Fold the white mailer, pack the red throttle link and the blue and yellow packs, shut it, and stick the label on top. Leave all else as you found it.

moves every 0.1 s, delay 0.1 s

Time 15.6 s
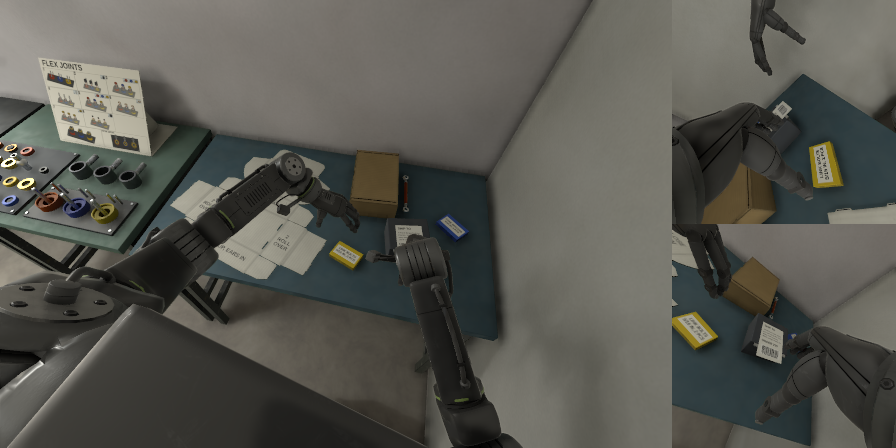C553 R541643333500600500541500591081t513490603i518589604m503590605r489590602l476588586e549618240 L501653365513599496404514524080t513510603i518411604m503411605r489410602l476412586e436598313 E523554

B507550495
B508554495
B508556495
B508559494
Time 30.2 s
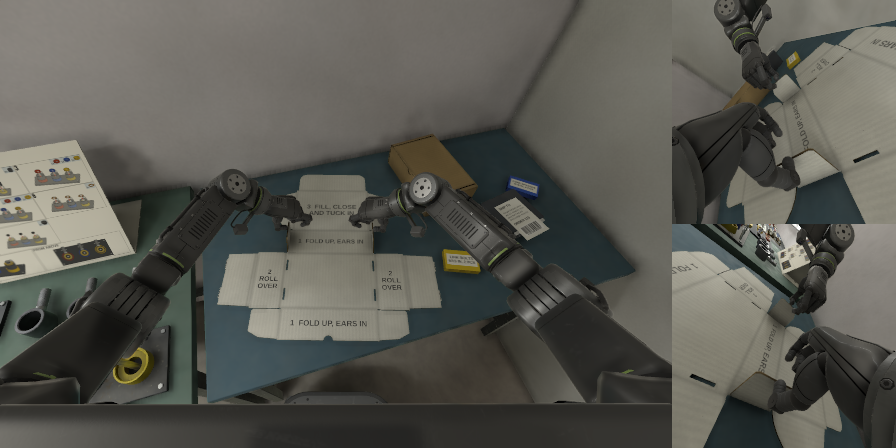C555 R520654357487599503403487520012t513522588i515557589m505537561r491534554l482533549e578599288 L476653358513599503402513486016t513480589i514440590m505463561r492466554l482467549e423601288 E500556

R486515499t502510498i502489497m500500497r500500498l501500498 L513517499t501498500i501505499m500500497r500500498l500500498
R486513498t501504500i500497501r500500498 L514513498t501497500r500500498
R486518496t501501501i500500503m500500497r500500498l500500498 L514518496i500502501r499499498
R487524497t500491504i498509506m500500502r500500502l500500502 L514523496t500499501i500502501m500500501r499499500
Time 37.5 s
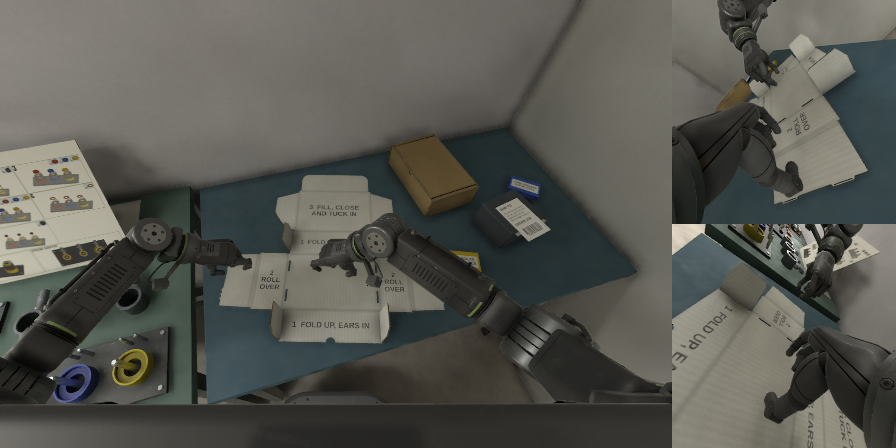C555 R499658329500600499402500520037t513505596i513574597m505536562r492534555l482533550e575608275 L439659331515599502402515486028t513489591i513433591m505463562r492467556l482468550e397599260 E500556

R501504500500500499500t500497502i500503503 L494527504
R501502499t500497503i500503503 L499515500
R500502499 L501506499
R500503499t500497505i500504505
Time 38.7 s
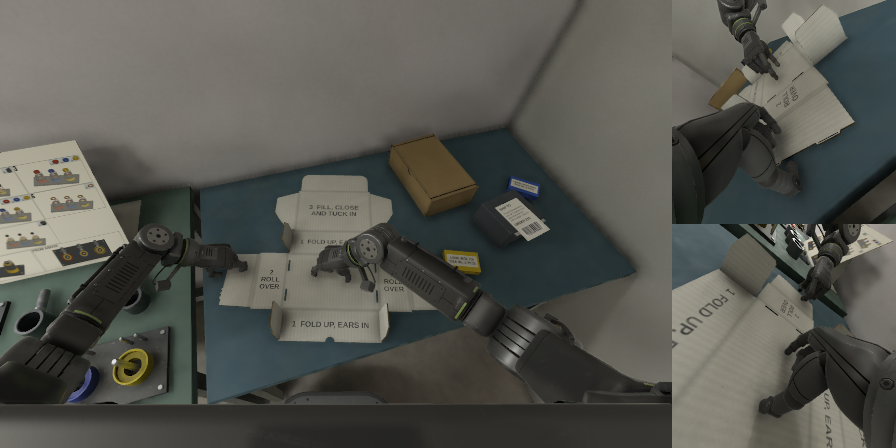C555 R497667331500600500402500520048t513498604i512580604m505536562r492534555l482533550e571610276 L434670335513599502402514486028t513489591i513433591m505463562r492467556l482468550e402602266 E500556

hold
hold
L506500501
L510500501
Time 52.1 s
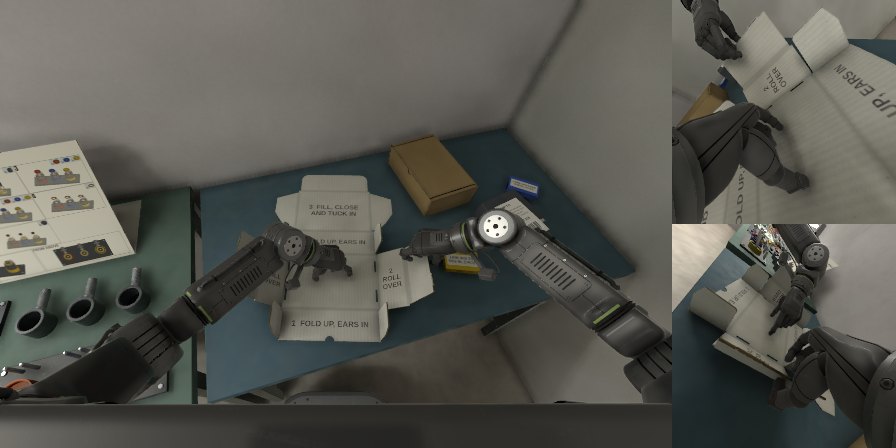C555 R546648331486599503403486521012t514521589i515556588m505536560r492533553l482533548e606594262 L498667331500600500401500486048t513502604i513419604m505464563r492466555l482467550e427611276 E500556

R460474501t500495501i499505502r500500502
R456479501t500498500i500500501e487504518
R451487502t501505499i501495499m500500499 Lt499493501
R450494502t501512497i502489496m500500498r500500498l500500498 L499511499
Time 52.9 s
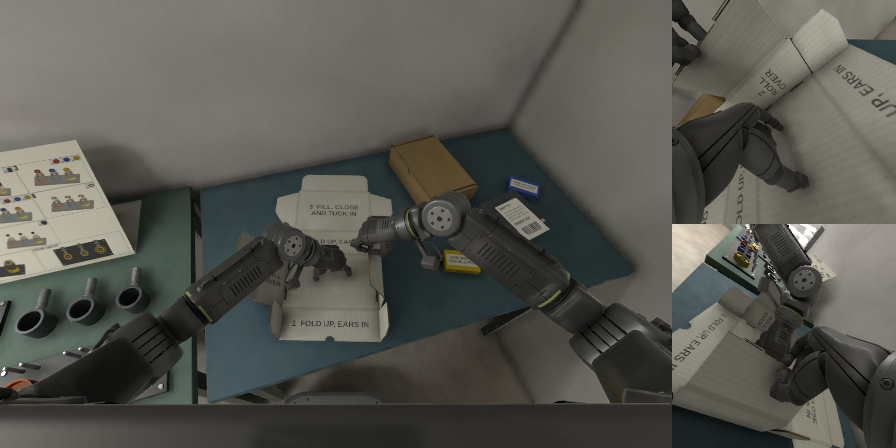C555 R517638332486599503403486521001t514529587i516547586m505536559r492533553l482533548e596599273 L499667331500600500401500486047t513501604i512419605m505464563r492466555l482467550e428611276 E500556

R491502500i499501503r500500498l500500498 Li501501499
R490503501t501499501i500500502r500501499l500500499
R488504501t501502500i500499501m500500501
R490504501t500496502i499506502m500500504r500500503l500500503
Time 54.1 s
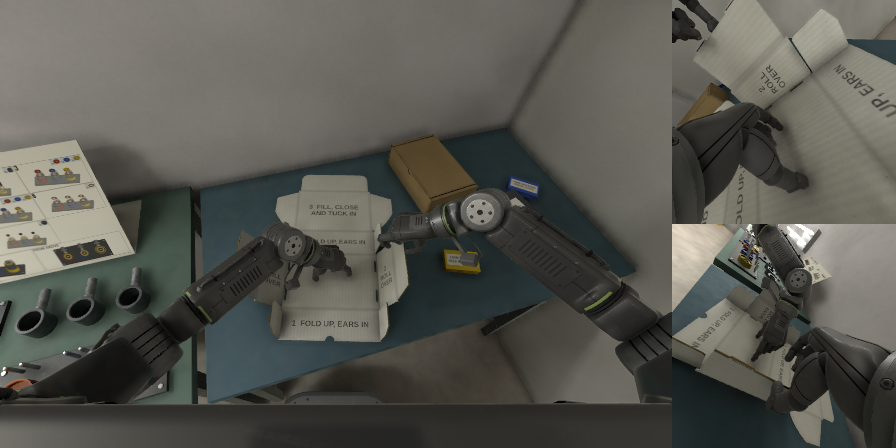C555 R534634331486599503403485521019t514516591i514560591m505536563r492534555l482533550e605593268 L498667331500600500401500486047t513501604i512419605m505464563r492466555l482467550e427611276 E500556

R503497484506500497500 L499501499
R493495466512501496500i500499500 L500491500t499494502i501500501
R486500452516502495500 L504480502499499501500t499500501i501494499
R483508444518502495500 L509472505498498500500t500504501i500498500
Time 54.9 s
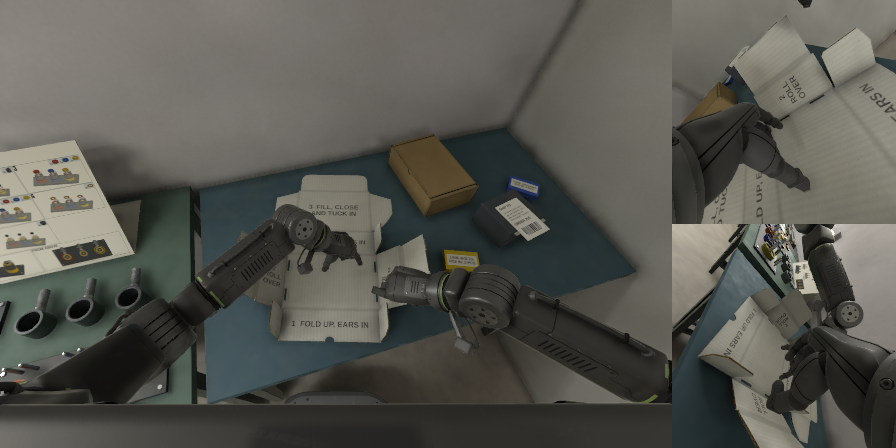C555 R529640305497594534403490520019t514517591i514562591m505536563r492534555l482533550e613591246 L506659335499600494402498482052t512505605i513415605m505464563r492466555l482467550e432609280 E500556

R493530479512501497500 L509505506498498500500t500505499i500496499
R496515489 L504507502
L501512500
R499501500500500499500 L500517500
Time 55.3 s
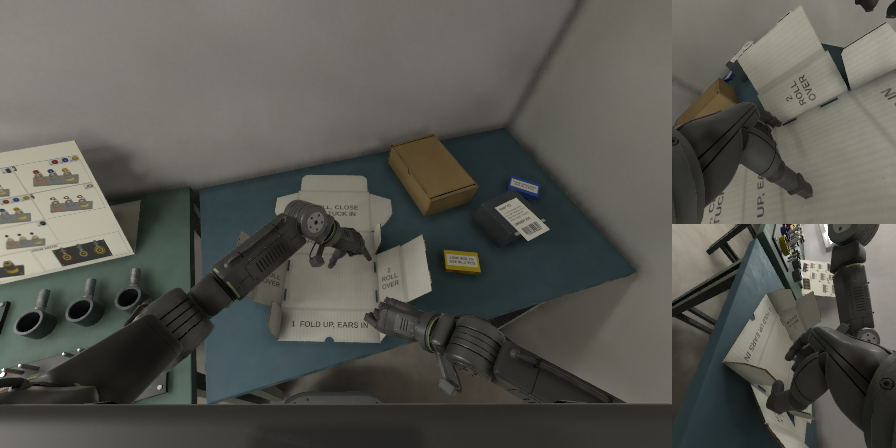C555 R527649299500589546403490520019t514517591i514562591m505536563r492534555l482533550e608596233 L509661337500600491402498480060t513510603i513411604m505464563r492466555l482467550e438608284 E500556

R500500500 L499524500
L499527499
L500520498
hold
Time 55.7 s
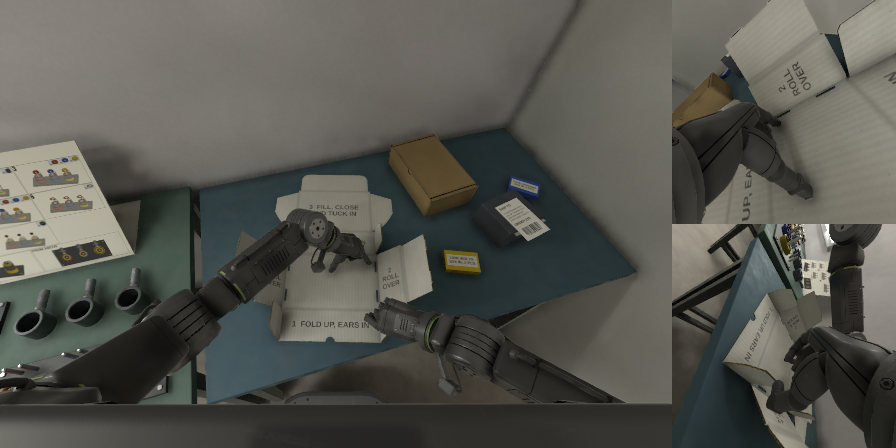C555 R527649299501589546402491520019t514517591i514562591m505536563r492534555l482533550e608597233 L510668338501600491402499480062t513511603i513410603m505464563r492466555l482467550e441608283 E500556

L498512498
hold
Lt502499501
Li501502501
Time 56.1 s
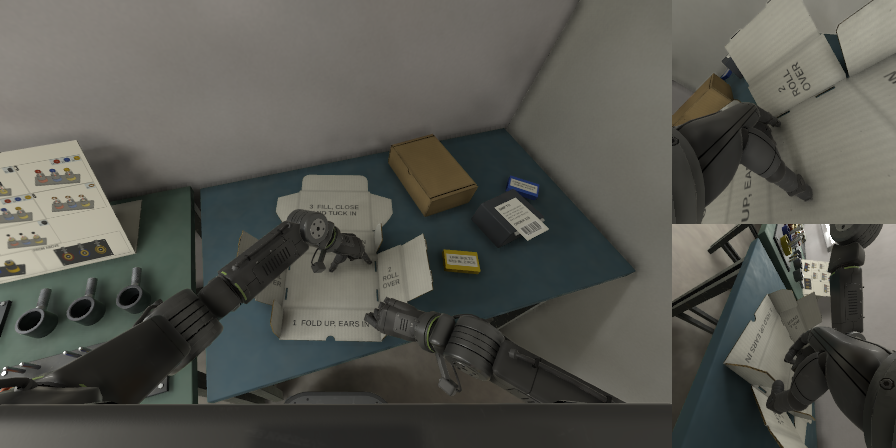C555 R527649299501589546402491520019t514517591i514562591m505536563r492534555l482533550e608597234 L510668339501600492402499480062t512512603i512410603m505464563r492466555l482467550e442608284 E500556

Lt501498501
R500500502 Li501502501
hold
hold
Lt501497501
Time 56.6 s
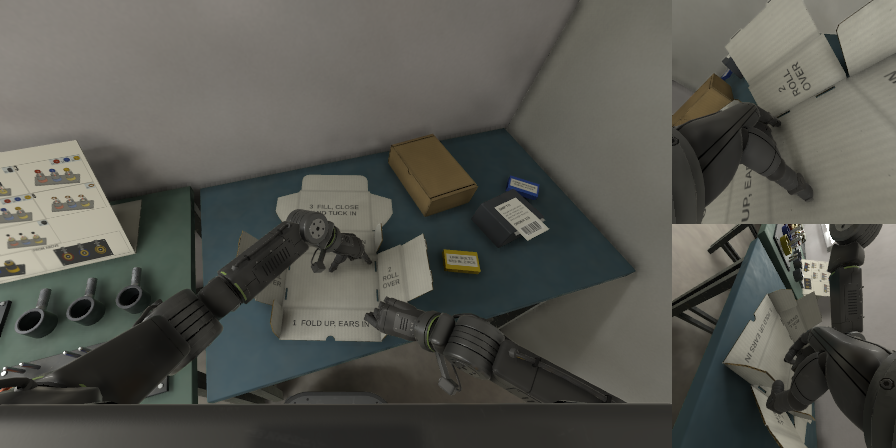C555 R527649300501589546402491520019t514517591i514562591m505536563r492534555l482533550e608597234 L510668339501600492402500480062t512512603i513410603m505464563r492466555l482467550e442608284 E500556

hold
Li501503501
Lt501496501
R500507501t501504500i501495500
R501519502
R501525502t500504499i500496499m500500499
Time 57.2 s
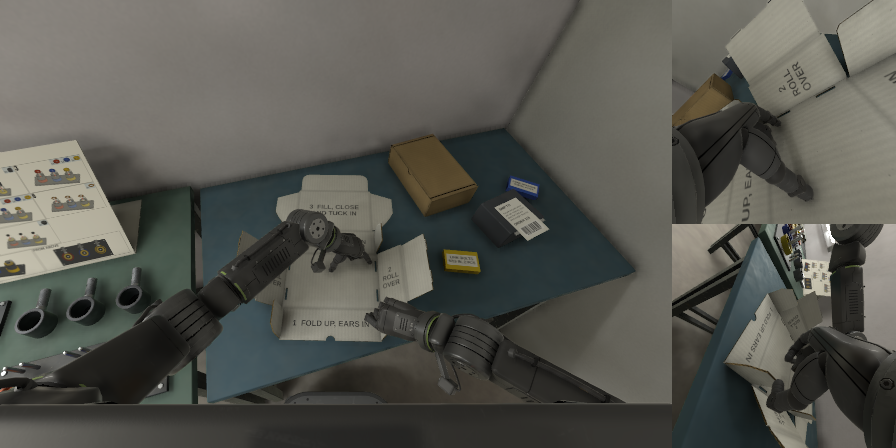C555 R527650300501589546402491520016t514519591i514559591m505536563r492534555l482533550e608597234 L510668339501600492402500480063t513512603i513410603m505464563r492466555l482467550e442608284 E500556

R500522502t500499500i500501500 Lt501495502i501504502
R500513501t500499500
R499506500
Rm500500501 Lt501495502i501505502
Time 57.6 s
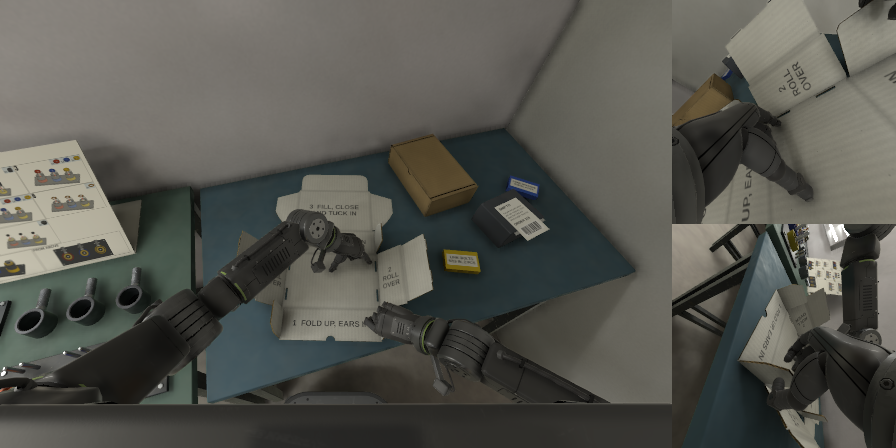C555 R527657300501589546402491520015t514520590i515558591m505536562r492534555l482533550e606599234 L510668339501600492402500480062t513512603i513410603m505464563r492466555l482467550e442608284 E500556

R500501501
Ri500499500 Lt501494502
Rt500505499i500495499m500500499
Rt500502500i500498500m500501500 Li501505502
Rt500504499i500496499m500500499
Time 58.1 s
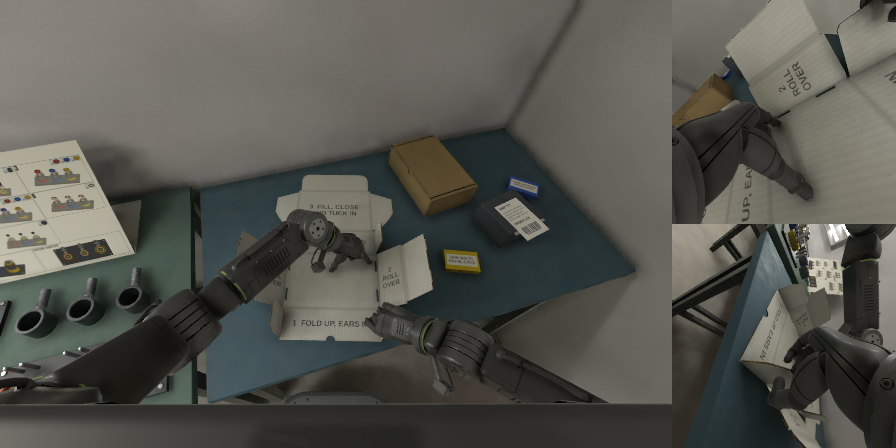C555 R527658300501589546402491520011t514522590i515556591m505536562r492534555l482533550e605599234 L510668339501600492402500480062t513511603i513410604m505464563r492466555l482467550e442608284 E500556

Rt501509497i502491496m500500498r500500498l500500498
Rt500499500i500499500m500500501r500500501l500500501
Rt500503499i500496499m500500499r500500499l501500500 Lt501493502i501506502
Rt501507498i501493498m500500498r500500498l500500498
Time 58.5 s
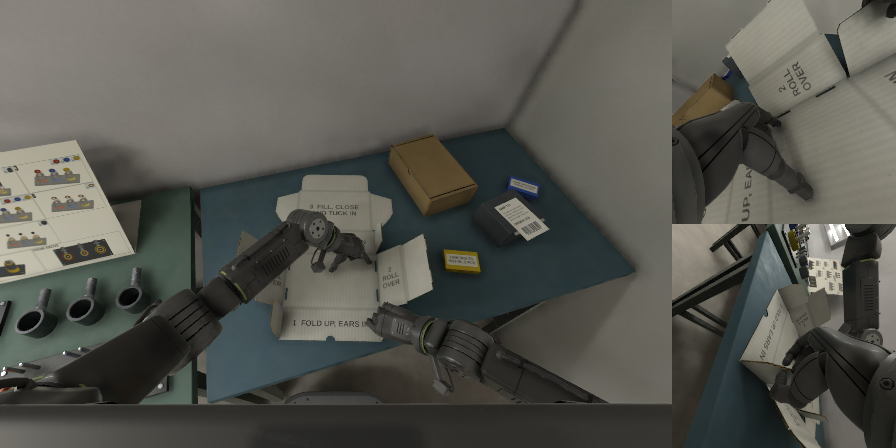C555 R527658300501589546402491520005t515526589i515551590m505536562r492534555l482533549e605599234 L510668339501600492402500480062t513511603i513410604m505464563r492466555l482467550e442608284 E500556

Rt501511496i502490496l500500498
Rt500497502i499505503m500500502r500500502l500500501
Rt499497502i498506504m500500502r500500502
Rt499496503m500500503 Lt501492502
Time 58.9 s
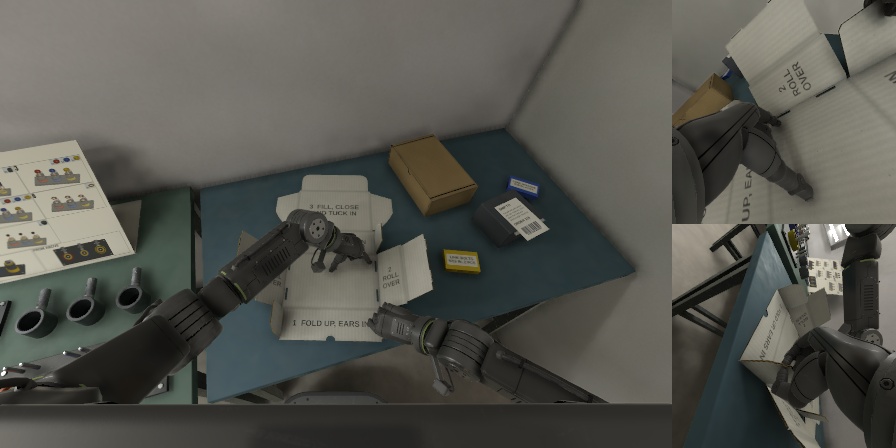C555 R527657300501589546402491520000t515530589i516549590m505536560r492533554l482533549e605599234 L510668339501600492402500480062t513512603i513410603m505464563r492466555l482467550e442608284 E500556

R501501501t500499502r499500501 Li501507502
Rt500501501i500498500
Rt501506498i501495498m500500501r500501500
Rt501512494i502489494m500500498r500500498l500500498 Li501508503
Rt502517490i503485491m500500497 Lt501491502
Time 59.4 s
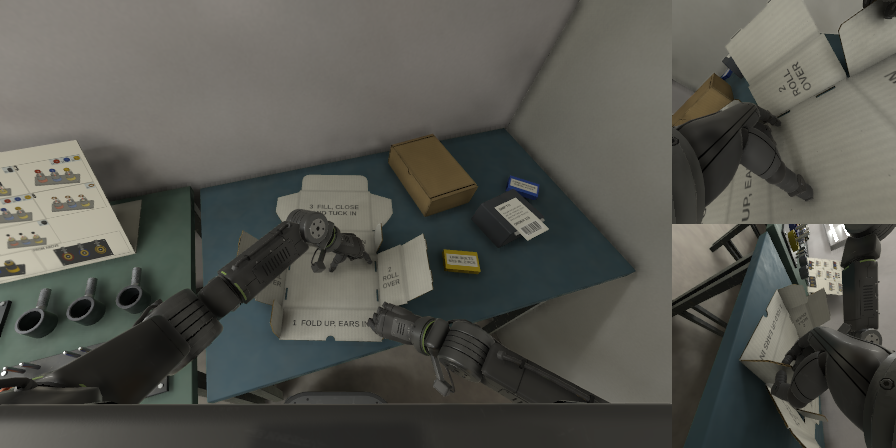C555 R527657300501589546402491520000t515531590i516548591m506536561r492534555l482533550e606599234 L510668339501600492402500480062t513512603i513410603m505464563r492466555l482467550e442608284 E500556

Rt501512493i502490494r500500498l501500498
Rt501507497i501494497m500500497r500500498l501501498 Lt501492502i501508502
R499500502t501508496i501493496r500500498 Lt501493501
R499500503t502511494i502490494m500500497r500500498l500500498 Lt501494501i501509503
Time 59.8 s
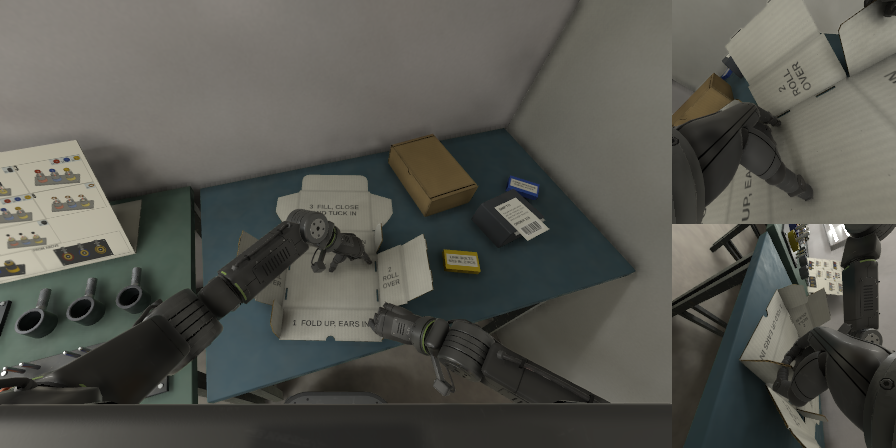C555 R527657300501589546402491520000t515534589i516546590m506536557r492534552l483534547e606599234 L510668339501600492402499480062t513511603i513410603m505464563r492466555l482467550e442608284 E500556

R498497507t502510494i502491495r500500498l500500498 Lt501495501
R499493514t501507496i501493496m500500497r500500498 Li501510503
R499491519498500501500t502509495i502491495r500500498l500500498e500501515 Lt501495501
R499492521495500501500t502511494i502490494m500501498r500501498
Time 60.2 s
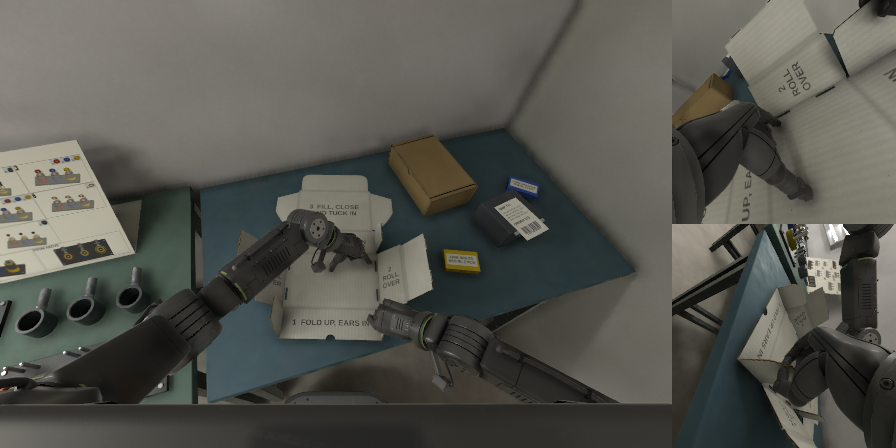C555 R527656302501589546402491520000t515534589i516546590m506536554r492534550l482534545e606599236 L510668339501600492402499480062t512512602i513410603m505464563r492466555l482467550e442608285 E500556

R500494520489500502500t503513492i503488492l500501498 Li501510503
R500496519483500504500t503514491i503487491m500501499r500501499l500501499
R501498518480500505500t503515491i503486490r500501499 Li502511503
R501500518480500505500 Li502512503
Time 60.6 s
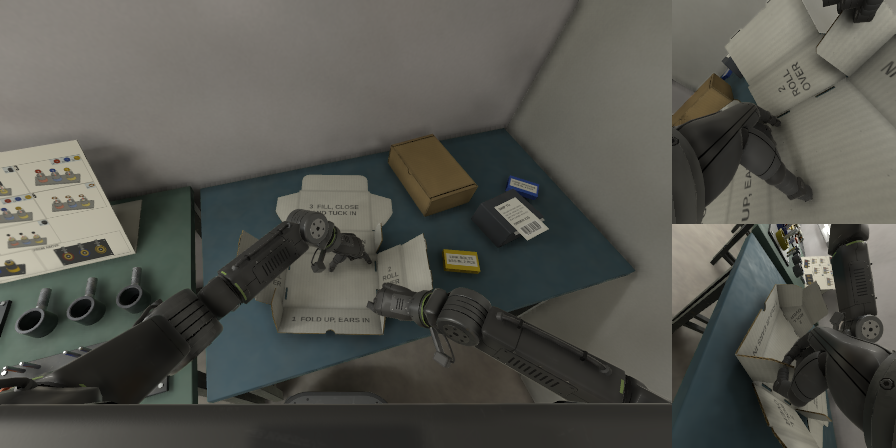C555 R526654308497595532403490521000t515534589i516546590m506537553r492535548l482535543e607598245 L510668339501600492402499479062t512512602i512410603m505464563r492466555l482467550e442608285 E500556

R500501517480500505500r499501499 Lt502495501i502513503
R500502517481501505500
R500503517480501505500 Li502515504
R500504517479501505500
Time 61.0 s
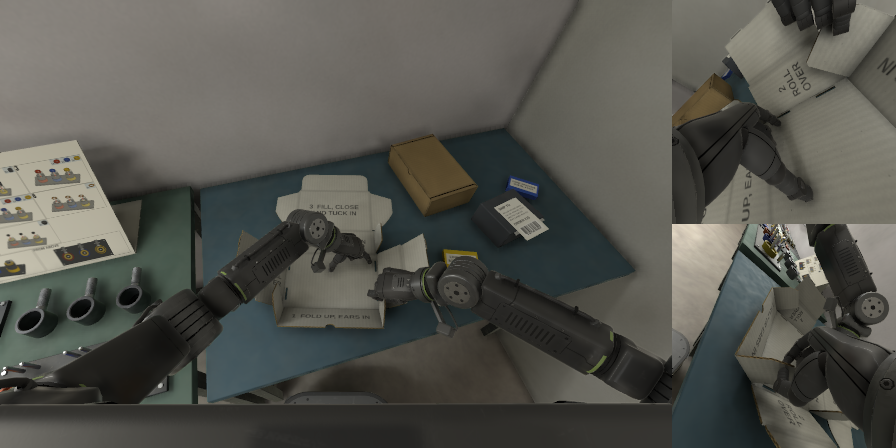C555 R526653312491599509403489523000t514534589i516546590m506538552r491536547l482535543e607596256 L510668339501600492402500479063t512512602i513410603m505464563r492466555l482467550e442608285 E500556

R500505517480500504500 Lt502494501
R500507518484500504500
R500510521492500502500
R500515525501501500500
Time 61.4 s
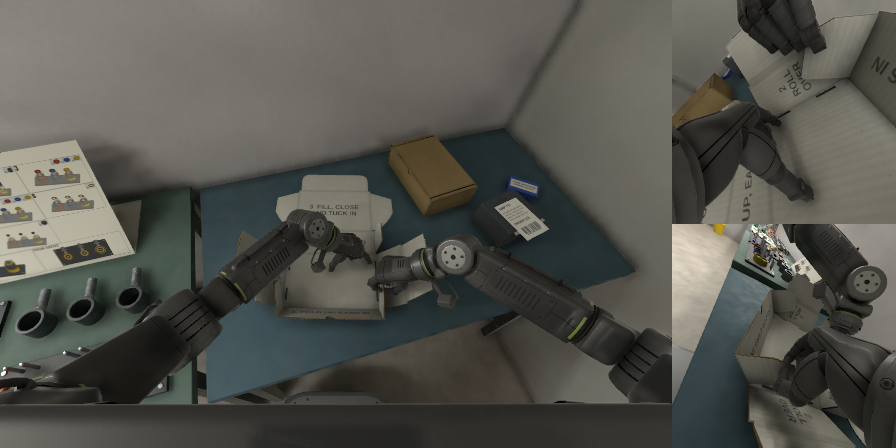C555 R527654316486598487404489525000t514534588i516546590m506538552r491536547l482535543e603597264 L510668339501600492402500479063t513512602i513410603m505464563r492466555l482467550e442608284 E500556

R499518523506501498500 Lt501493502
R499519518507501498500 Li500515504
R499516511505500498500t504514493i504485489r500501500 Lt501493502
R499511506503500499500 Li500514503
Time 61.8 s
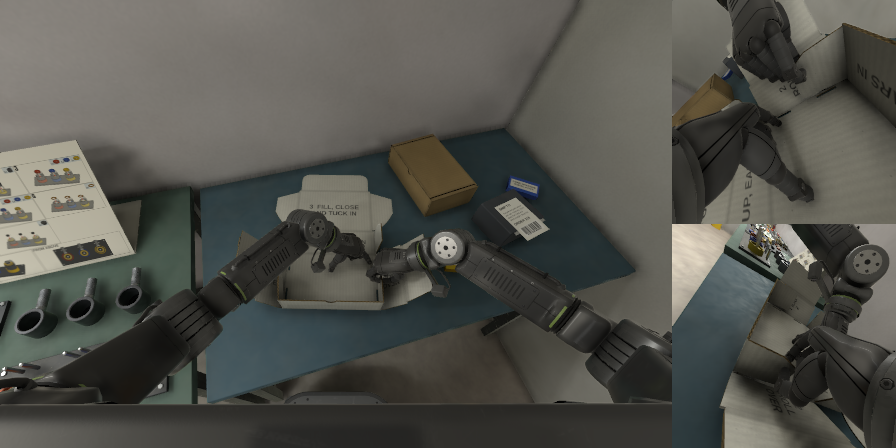C555 R527660324487599492404489525000t513534588i516547591m506538552r491536547l482535543e599599268 L510668339502600492402500480063t513513602i513411604m505464563r492466555l482467550e441608284 E500556

Rt502507497i502491495 Lt501493502
R500504500t501500500i500499500r500499500
R500502499t500499500i500501500 Lt501494501
R500500498t500498500i499502500
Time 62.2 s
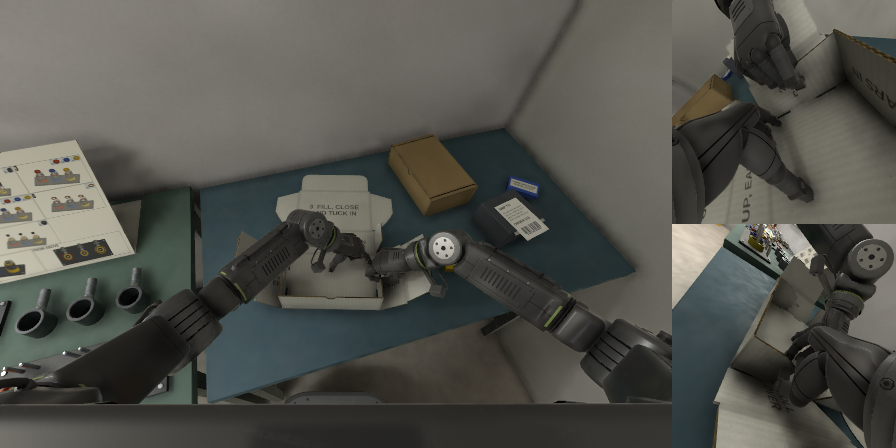C555 R527661325488599494404489524000t514534588i516546591m506538552r491536547l482535543e597600268 L510668339502600492402500480063t513513602i513411603m505464563r492466555l482467550e442608284 E500556

R501496500t500499500i500501500 L497507498
R502492501t500499500i500501500 L497498498t500493502
R501484504t500493501i499507500m500500502r500500501l500500501 L498488498
R500474508501499499500t499487502i498513500m500499506r500500503l500499503 L498478498
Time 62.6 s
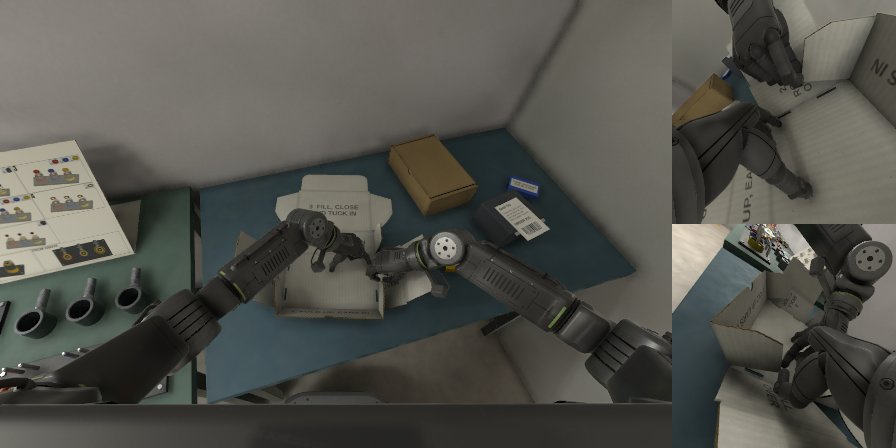C555 R527659324488599494404490525000t514532588i516548591m506538552r491535547l482535543e598599267 L510667338501600491402499480056t513508603i513415605m505464563r492466555l482467550e441608283 E500556

R498467519502497498500t500488503m500499507r500499503l501498503 L489475492503500501500t500502500i500504501
R498467535504494496500t500491502m500499506r500499505l501499504 L473480481509502502500t500504500i500491499
R498474550505492495500m500500504l500500503 L469489466514503503500i500488497
R499484559505492494500t500498500i500501500m500500503r500500504 L480496452517504504500
